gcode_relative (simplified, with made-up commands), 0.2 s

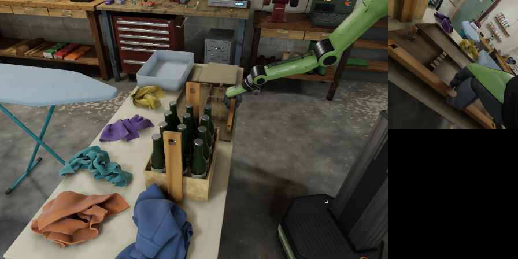R 521 -400 40, -5 -15 -99, 94 -34 0, 14, tips 15 32 124, 24 61 125, 5 61 125, -10 41 57. Base. Camera 884 690 773, -12 -78 -61, -99 15 1

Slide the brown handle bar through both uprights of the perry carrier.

G91 G1 X4.4 Y0.2 Z19.3 A-0.3 B0.1 C0.0 S0.0
